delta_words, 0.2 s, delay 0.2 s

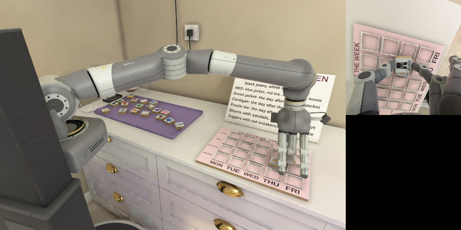R 392 464 588, 7 99 -7, -37 -4 -93, 41, tips 0 -33 176, 30 116 164, 0 31 179, -30 116 164. Base. Camera 533, -2 45 89, 100 4 0

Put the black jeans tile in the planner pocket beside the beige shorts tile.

R right 23 down 10 near 26 cw 11 tipright 1 close 15t500502499i500500500m500497500r500500500 B500500500
